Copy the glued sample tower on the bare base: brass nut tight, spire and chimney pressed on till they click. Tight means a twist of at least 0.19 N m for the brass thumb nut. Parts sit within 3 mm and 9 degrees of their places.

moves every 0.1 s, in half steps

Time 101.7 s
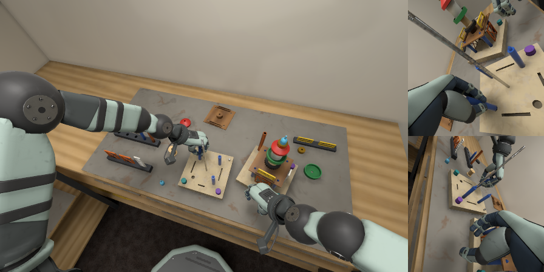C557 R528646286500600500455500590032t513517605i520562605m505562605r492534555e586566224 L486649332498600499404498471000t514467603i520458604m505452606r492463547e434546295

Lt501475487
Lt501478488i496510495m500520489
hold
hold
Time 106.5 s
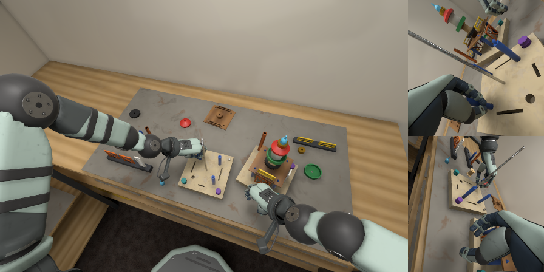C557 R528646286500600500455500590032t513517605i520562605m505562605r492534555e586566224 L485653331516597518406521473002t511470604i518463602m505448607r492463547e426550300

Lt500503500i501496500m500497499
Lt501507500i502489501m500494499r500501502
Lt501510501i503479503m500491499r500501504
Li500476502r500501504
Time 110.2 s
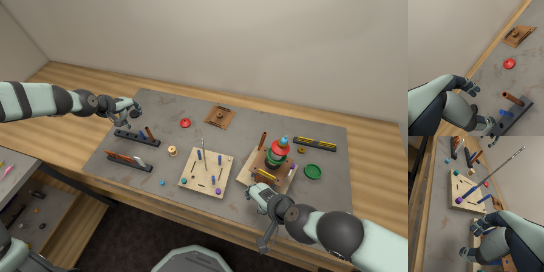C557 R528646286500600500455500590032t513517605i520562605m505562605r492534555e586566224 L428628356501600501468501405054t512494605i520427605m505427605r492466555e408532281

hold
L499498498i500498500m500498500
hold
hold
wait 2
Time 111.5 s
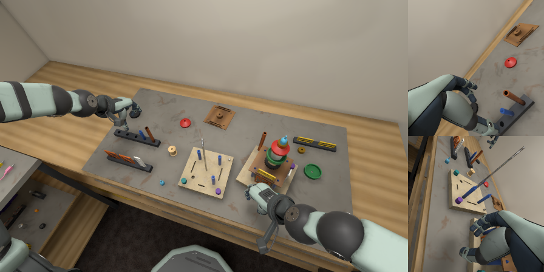C557 R528646286500600500455500590032t513517605i520562605m505562605r492534555e586566224 L428628356500600501469501405058t512504605i516415605m504452590r492466555e408532282

Li498496498m500510475
Li498498499m501503490
Lm501501494
Li499497499
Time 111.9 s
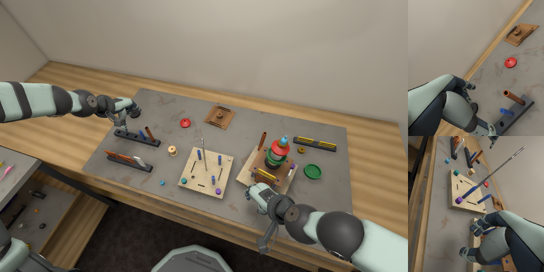C557 R528646286500600500455500590032t513517605i520562605m505562605r492534555e586566224 L428628356500600501469501405060t512510603i513413605m505463566r492466555e408532282

hold
Lm500500499
hold
Lt500497501i500503501
L499502498
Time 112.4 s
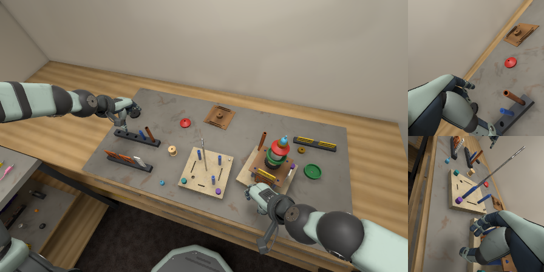C557 R528646286500600500455500590032t513517605i520562605m505562605r492534555e586566224 L428628356501600501469501405059t512509603i513412604m505463563r492466555e408532282

L499508498t500495501i500501500
L499516498t500493501i500502501
L499520498i500505501
L499522498t500495500i500507501
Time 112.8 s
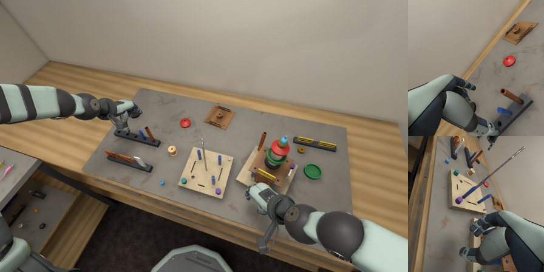C557 R528646286500600500455500590032t513517605i520562605m505562605r492534555e586566224 L428632356501600501469501405049t512502605i513417605m505463563r492466555e408533283

L499522498t500495500i500507500
L498524499t500493500i500507500
L498522501501500502500t500491500i500508500
L498522501t500489500i500510500
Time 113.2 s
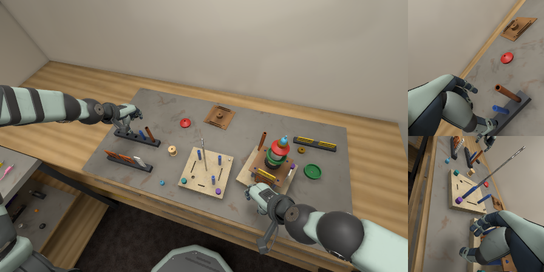C557 R528646286500600500455500590032t513517605i520562605m505562605r492534555e586566224 L428637356500600500469500405036t512494605i513427606m505463563r492466555e408536286

L498522499t500490500i499511500
L498522499t500491500i499511500
L497524497t500492500i500504500
L498526499t500494500i500505500
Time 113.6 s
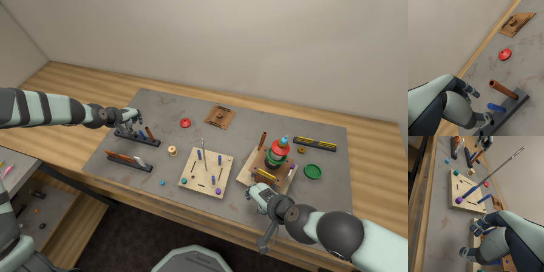C557 R528646286500600500455500590032t513517605i520562605m505562605r492534555e586566224 L427641356500600501469500405021t512484605i512437606m505463563r492466555e408538289

L500528500t500498500i500505500
L501526502t500496500i500506500
L501524502t501496499i501506499m500500499r500500499
L500520500t500499500i500502500m499500500r500501500
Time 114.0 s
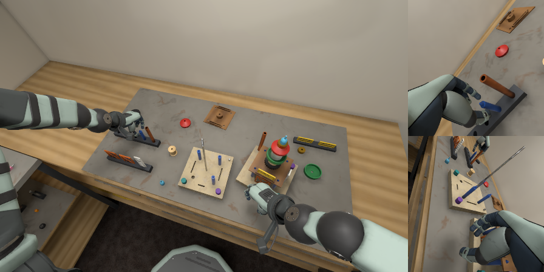C557 R528646286500600500455500590032t513517605i520562605m505562605r492534555e586566224 L427648357500600500469500405013t513479604i513443605m505463562r492466555e408542293

L501516498i500501500m499500500
L501510496t500497499i500504499m500500499
Lt500499500i500501500m501500500
Lt500499500i500499500r500499500
Lm500500501
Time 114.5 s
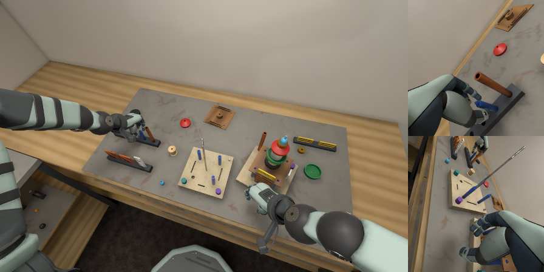C557 R528646286500600500455500590032t513517605i520562605m505562605r492534555e586566224 L428650357500600501469500405011t513478604i513445605m505463562r492467555e409544294

Li500499500
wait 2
L497496497
L496496495
L496496495
hold
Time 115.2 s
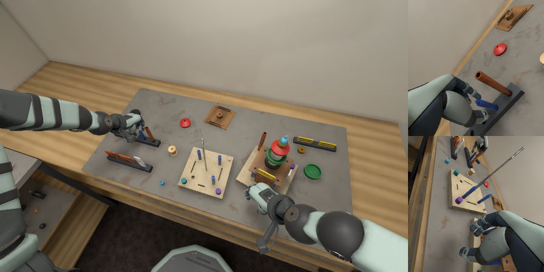C557 R528646286500600500455500590032t513517605i520562605m505562605r492534555e586566224 L427649356500600501469500405012t513478604i513443605m505463562r492466555e408543294

hold
Lt500499500i500501500
Lt500495500i500504500
Li500505500
Lt500495500i500505500
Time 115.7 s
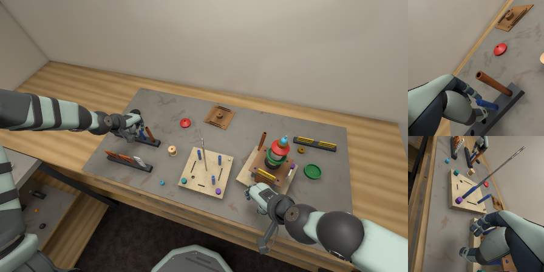C557 R528646286500600500455500590032t513517605i520562605m505562605r492534555e586566224 L427649356500600501469500405006t513474604i513447605m505463562r492466555e408543294

Lt500496500i500505500
Lt500496500i501505500
Lt500496500i501505500
Lt500498499i500503499
Lt501494498i501506498m500500498r500500499
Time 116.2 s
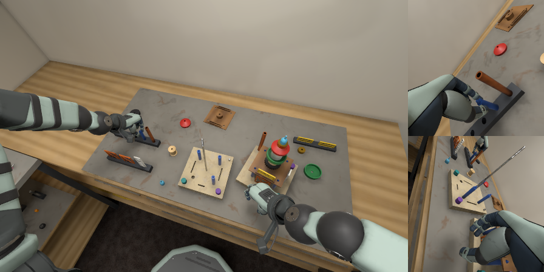C557 R528646286500600500455500590032t513517605i520562605m505562605r492534555e586566224 L427649356500600501469500405002t513472605i513451606m505463562r492466555e408543294

Lt501493497i501507497m500500497r500500497
Lt500492498i501507498
Lm500500497
Lm500500497r500500498
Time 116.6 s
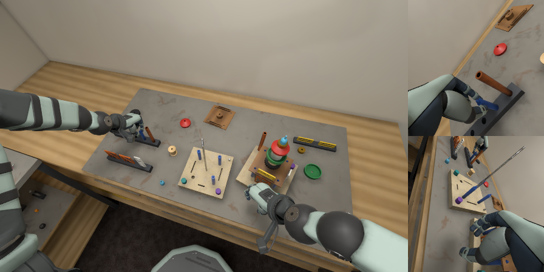C557 R528646286500600500455500590032t513517605i520562605m505562605r492534555e586566224 L427649356500600501469500405001t513471604i513451606m505463559r492466553e408543294

Lt501493498r500500498
hold
Lm500500497r500500498
L499494498
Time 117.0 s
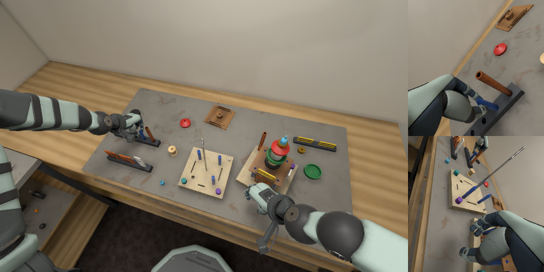C557 R528646286500600500455500590032t513517605i520562605m505562605r492534555e586566224 L427649356500600501469500405001t513471604i513451606m505463557r492466551e408543294

L499488498
L499478498i501508497r500499499
L499470498
L496458495
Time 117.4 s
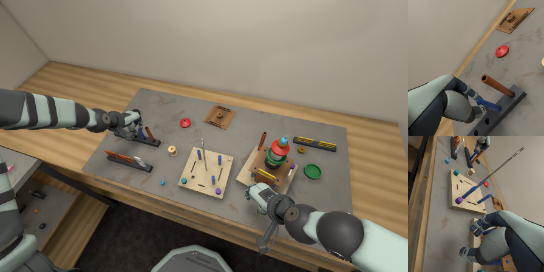C557 R528646286500600500455500590032t513517605i520562605m505562605r492534555e586566224 L427645356500600501469501405001t513471604i513452605m505463555r492465549e408541292

L493450490
L498450470
L508458446
L522470429500502500500
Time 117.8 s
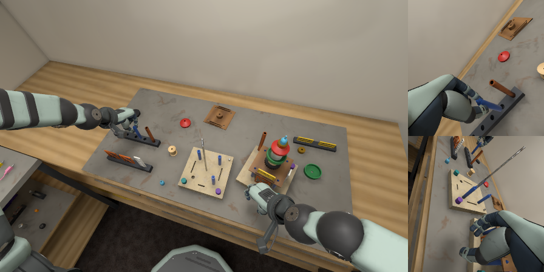C557 R528646286500600500455500590032t513517605i520562605m505562605r492534555e586566224 L427636351500600501469501405001t513471604i513452605m505463555r492465549e408533283

L534478424
L551488430498500499500
L563496443
L572498453
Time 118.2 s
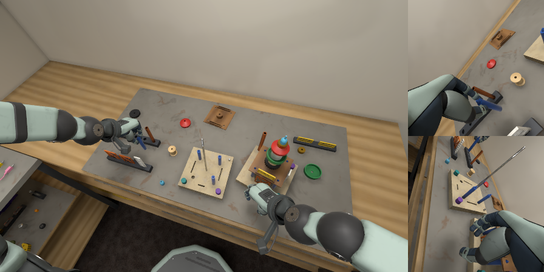C557 R528646286500600500455500590032t513517605i520562605m505562605r492534555e586566224 L437633336500600500468500405001t513471604i513452605m505463555r492465549e414527275

L579498457
L582500460
L583504464
L578506461
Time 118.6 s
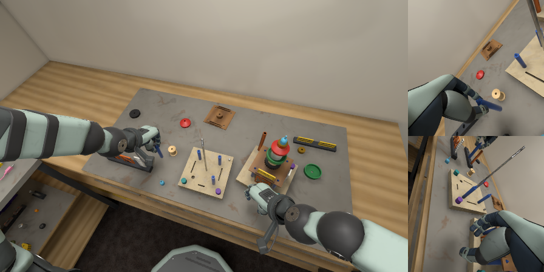C557 R528646286500600500455500590032t513517605i520562605m505562605r492534555e586566224 L454633328500600500468500405001t513471604i513452605m505463555r492465549e429526271

L570506459
L564504461
L558502463e532504487
L554504464e513506503
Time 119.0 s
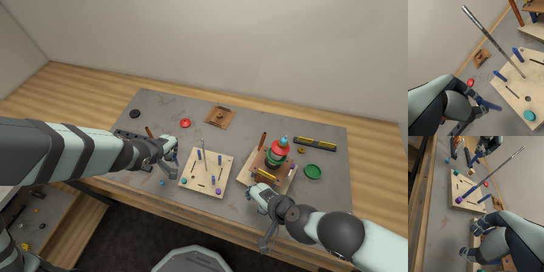C557 R528646286500600500455500590032t513517605i520562605m505562605r492534555e586566224 L468634320500600500468500405001t513471604i513452605m505463555r492465549e440526266

L549508467502500499500e508510514
L540514474e510514522
L528516482i501506498m500499499r500499499e516514518
L517520487e518516518
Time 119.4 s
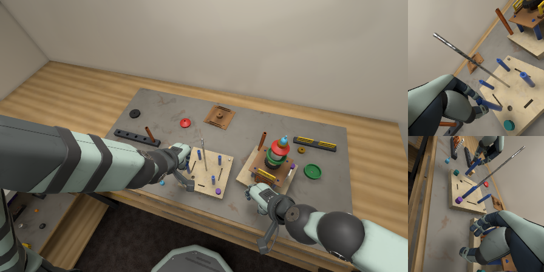C557 R528646286500600500455500590032t513517605i520562605m505562605r492534555e586566224 L477637315500600501468500405001t513471604i513452605m505463555r492465549e442528269

L510524491e517518522
L507522494e510518526
L503518497e505516524
Le501510516
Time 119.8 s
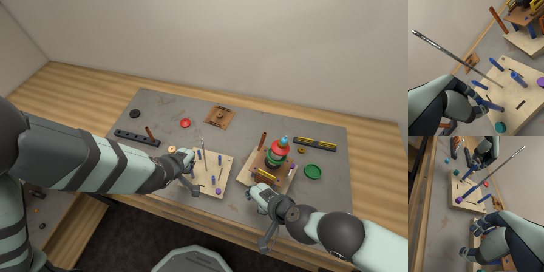C557 R528646286500600500455500590032t513517605i520562605m505562605r492534555e586566224 L479642314500600501468501405001t513471604i513452605m505462554r492464548e445531273

L498502499
hold
hold
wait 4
L496500499
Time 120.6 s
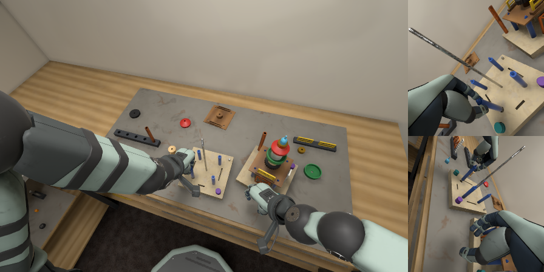C557 R528646286500600500455500590032t513517605i520562605m505562605r492534555e586566224 L479642314500600501468501405001t513471604i513452605m505462554r492464548e445532274

hold
hold
hold
L499502498
L499504498
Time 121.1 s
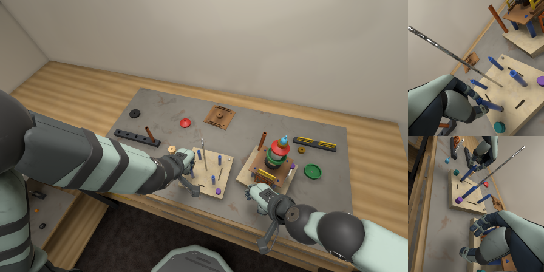C557 R528646286500600500455500590032t513517605i520562605m505562605r492534555e586566224 L479643314500600501468501405001t513471604i513452605m505462554r492464548e445532274

L498506499
L496506501
hold
hold
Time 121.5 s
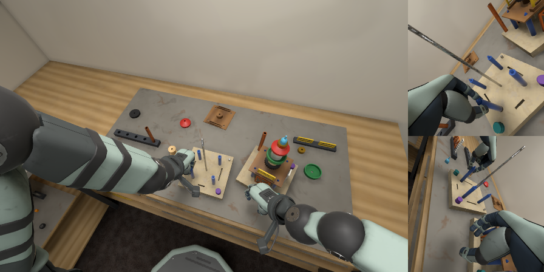C557 R528646286500600500455500590032t513517605i520562605m505562605r492534555e586566224 L479644314500600501468501405001t513471604i513452605m505462554r492464548e445533275

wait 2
L496500499
hold
Lt502492498
L497502497
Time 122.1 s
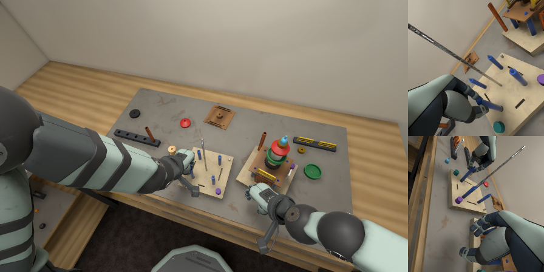C557 R528646286500600500455500590032t513517605i520562605m505562605r492534555e586566224 L479644314500600501468501405001t513471604i513451605m505462554r492464548e445533275

L499502496
L499504498
hold
hold
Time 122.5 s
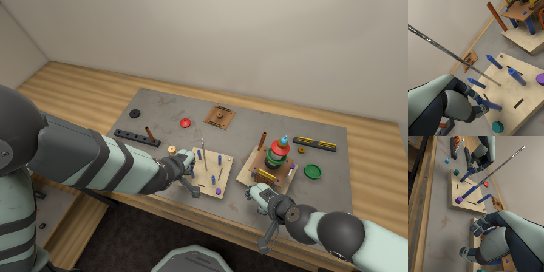C557 R528646286500600500455500590032t513517605i520562605m505562605r492534555e586566224 L479645314500600501468501405001t514470604i513451605m505462554r492464548e446533275

hold
L498500499
L498502499
L498502499
L498502499
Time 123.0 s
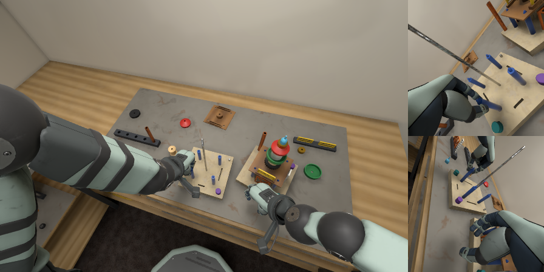C557 R528646286500600500455500590032t513517605i520562605m505562605r492534555e586566224 L479645314500600501468501405001t514470604i513451605m505462554r492464548e446534276

L495502497
L495502497
L495500497t500493498
hold
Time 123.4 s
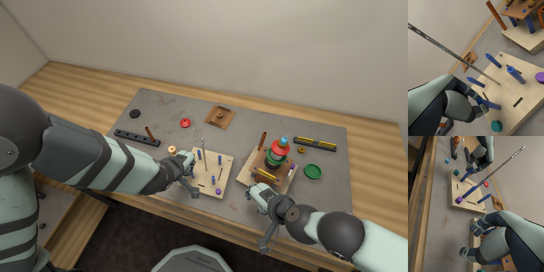C557 R528646286500600500455500590032t513517605i520562605m505562605r492534555e586566224 L478645314500600501468501405001t514470604i513451605m505462554r492464548e446534276

hold
hold
L498502499
L498504499
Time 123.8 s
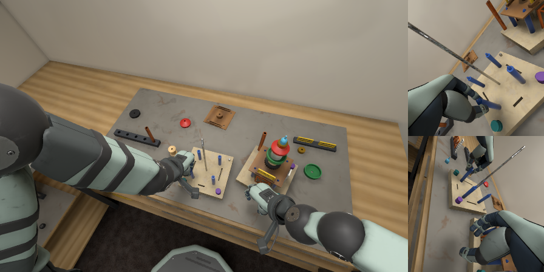C557 R528646286500600500455500590032t513517605i520562605m505562605r492534555e586566224 L478646313500600501468501405001t514470604i513451605m505462554r492464548e446534276

L498506501
L498504501
L498504501
L498504501
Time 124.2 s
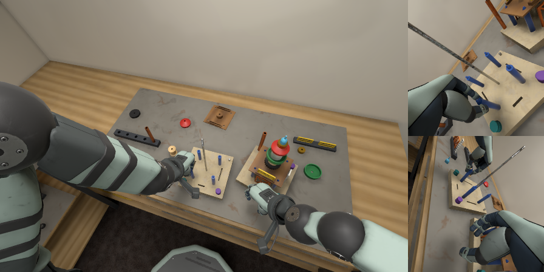C557 R528646286500600500455500590032t513517605i520562605m505562605r492534555e586566224 L478647314500600501468501405001t514470604i513451605m505462554r492464548e447535277

L499504498
Lt500495498i501505498
Lt500498500i500502500
Lt500501500i500499500
hold
Lt500501500i500499500
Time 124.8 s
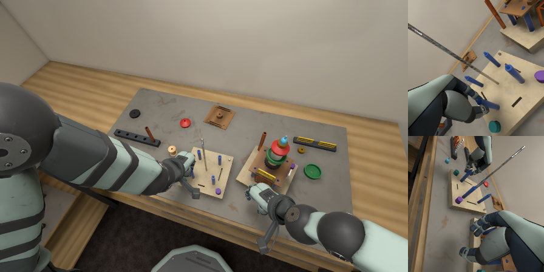C557 R528646286500600500455500590032t513517605i520562605m505562605r492534555e586566224 L479647314500600501468501405003t513472605i513450605m505462554r492464548e448535277

Lt500501500i500499500
Lt500503500i499497500
Lt500506500i499493500m500500502r500501502
Lt500506500r500501504
Lm500502504r500502505
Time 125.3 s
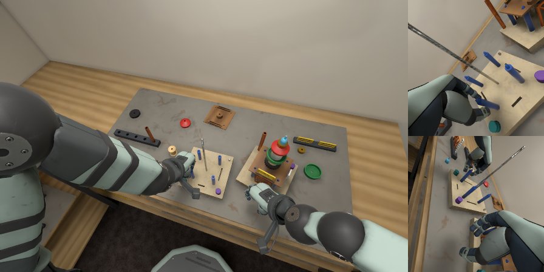C557 R528646286500600500455500590032t513517605i520562605m505562605r492534555e586566224 L479647314500600501468501405011t513477605i512444606m505462555r492465550e448535277

Lm500501503r500501504
Lm500500502r500501503
Lm500500502r500500502
Lr500500502
Lm500500502
Lm500500502
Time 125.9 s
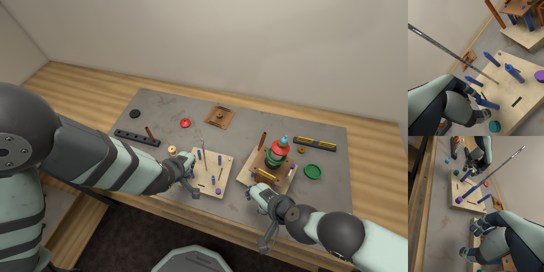C557 R528646286500600500455500590032t513517605i520562605m505562605r492534555e586566224 L479647314500600501468501405013t513479605i512442606m506464560r492466556e448535277

hold
Lm500500502
hold
L498498499
L498490499
L498482499
L498472499
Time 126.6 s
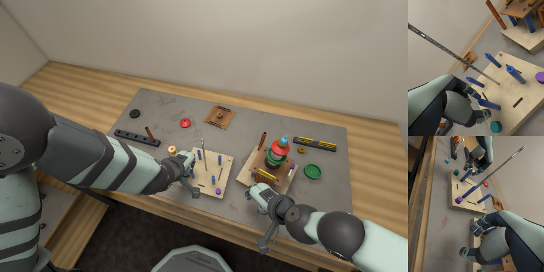C557 R528646286500600500455500590032t513517605i520562605m505562605r492534555e586566224 L479646314500600501468501405013t513479605i512442606m506464562r492466556e447534276

L496462501
L492448500
L482440503
L457452510
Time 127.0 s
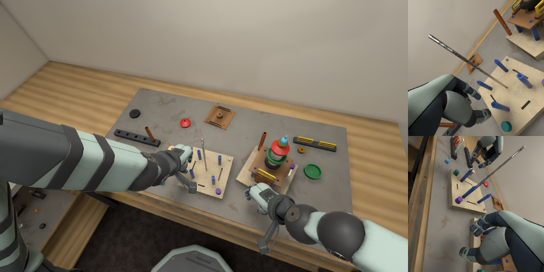C557 R528646286500600500455500590032t513517605i520562605m505562605r492534555e586566224 L477636314500600501468501405013t513479605i512442606m506464562r492466556e439528271

L433472519
L418486525
L414492526
L413494525
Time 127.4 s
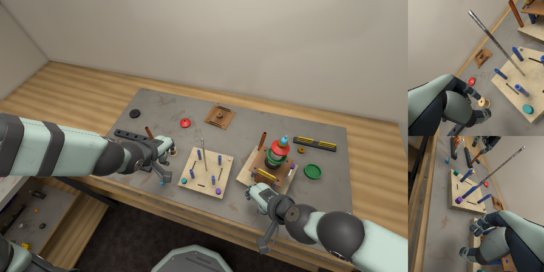C557 R528646286500600500455500589032t513517605i520562605m505562605r492534555e586566224 L462632320500600501468501405013t513479605i512442606m506464562r492466556e422526272

L415496522
L417496522
L417496522
L414496520
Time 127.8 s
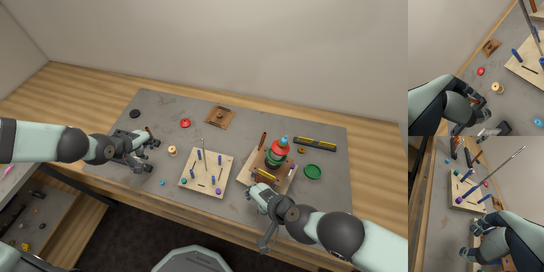C557 R528646286500600500455500590032t513517605i520562605m505562605r492534555e586566224 L445631325500600501468501405013t513479605i512442606m506464562r492466556e403527273

L414498520
L416506520
L418516517
L423528514
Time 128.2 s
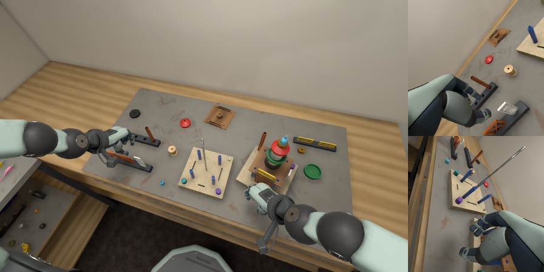C557 R528646286500600500455500590032t513517605i520562605m505562605r492534555e586566224 L427632329500600501468501405013t513479605i512442606m506464562r492466556e386533270

L430536511t499499500i500502500
L457540508
L482540503t500499500
L498532501t500499500
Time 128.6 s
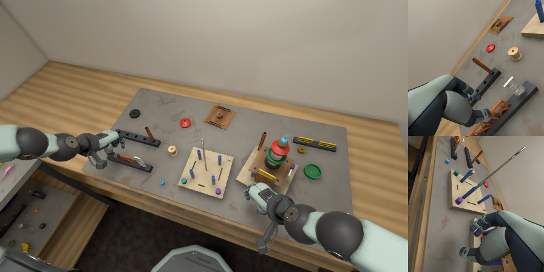C557 R528646286500600500455500590032t513517605i520562605m505562605r492534555e586566224 L417641331500600500468501405012t512478605i512444606m506464562r492466556e378540272

L500522500
L499512498
hold
hold
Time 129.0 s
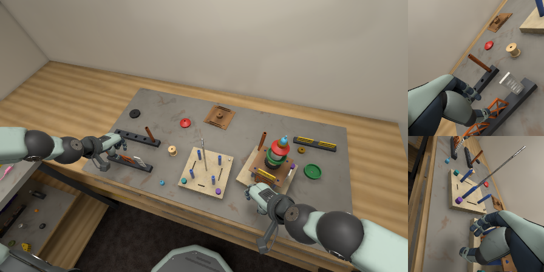C557 R528646286500600500455500590032t513517605i520562605m505562605r492534555e586566224 L417644331500600501468501405011t513477605i512444606m506464562r492466556e377542275

hold
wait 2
L501498498
L503498497
hold
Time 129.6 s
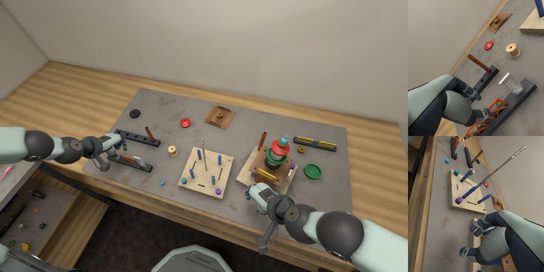C557 R528646286500600500455500590032t513517605i520562605m505562605r492534555e586566224 L418644331500600501468501405011t513477605i512444606m506464562r492466556e377542275

hold
hold
L497502497
L496504495502500499500
L496510495
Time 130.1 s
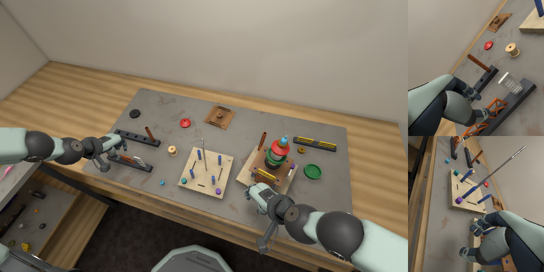C557 R528646286500600500455500590032t513517605i520562605m505562605r492534555e586566224 L417645331500600501468501405011t513477605i512444606m506464562r492466556e377542275

L496512495504498499500t500499500
L496512495504498499500
L498512492t500498500i500502500
L498512494502500499500
